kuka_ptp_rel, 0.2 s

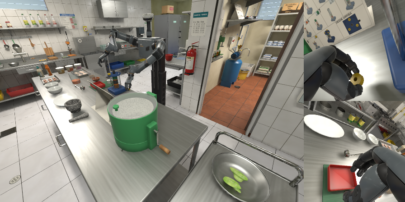R joints 107 71 -111 120 64 -72 111, 595 -202 276, -1 1 -100, 83 -56 -1, 45, tips 17 16 124, 26 77 125, 6 77 124, -13 40 66. L joints 72 54 -107 116 30 -74 126, 524 132 59, -1 0 -100, -90 -43 1, 21, tips 16 -29 123, 25 -68 124, 6 -66 124, -14 -43 57. Torso joints 790. Base. Camera 1234 1224 656, -60 -61 -51, -70 71 -3

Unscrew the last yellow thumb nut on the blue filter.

R: PTP_REL {A1 1.55, A2 -13.23, A3 3.76, A4 -9.73, A5 10.35, A6 -9.26, A7 10.64}
R: GRIP(44.7)
L: PTP_REL {A1 -1.83, A2 -1.46, A3 -0.99, A4 -2.61, A5 -2.67, A6 1.62, A7 0.77}
L: GRIP(6.1)
